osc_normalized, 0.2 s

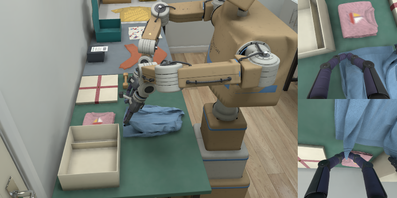R 498 -79 883, 43 12 -89, -19 98 4, 1, tips 0 -11 147, 0 6 148. L 495 73 884, 45 -7 -89, -12 -99 2, 0, tips 0 6 147, 0 -9 147. Base. Camera 392 987 1694, -1 -80 -60, -100 2 -1

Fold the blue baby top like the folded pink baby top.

[-0.085, -0.038, 0.137, -0.078, 0.011, 0.048, 1.00, 0.000, 0.019, -0.006, 0.000, -0.025, -0.019, -0.074, 0.054, 0.143, 0.065, 0.022, -0.084, 1.00, 0.000, -0.019, -0.012, 0.000, 0.026, -0.019, 0.000, 0.000, 0.000]
